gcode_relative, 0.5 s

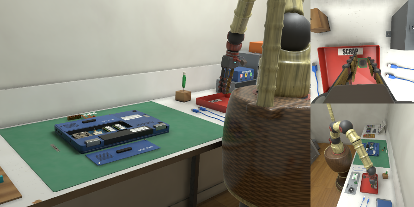R 566 -388 69, 13 1 -99, 2 -100 0, 34. Base. Camera -498 965 448, 74 -61 -27, -63 -78 2

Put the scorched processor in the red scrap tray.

G91 G1 X0.3 Y1.8 Z-2.5 A0.0 B0.0 C0.0 S30.0
